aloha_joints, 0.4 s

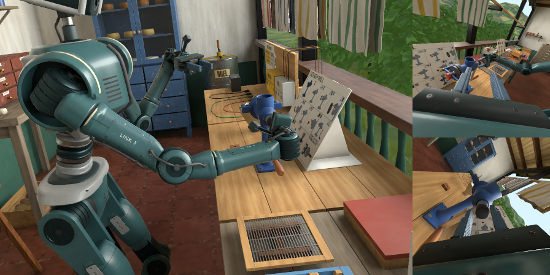R joints 45 1 -21 48 -76 76 -164, 573 53 197, -1 100 -1, 26 1 97, 39. L joints 5 30 45 121 -74 90 -37, 380 328 354, 59 -79 -15, -80 -60 0, 43. Torso joints 439. Base. Camera 390 -1061 560, -2 94 -33, 99 -1 -11
[0.081, 0.531, 0.785, 2.108, -1.294, 1.572, -0.638, 0.39, 0.793, 0.015, -0.365, 0.842, -1.318, 1.325, -2.854, 0.35, 0.439, 0.000, 0.000, 0.000]

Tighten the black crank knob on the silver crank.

[0.081, 0.530, 0.785, 2.107, -1.294, 1.572, -0.638, 0.39, 0.792, 0.014, -0.363, 0.841, -1.316, 1.325, -2.855, 0.16, 0.439, 0.000, 0.000, 0.000]
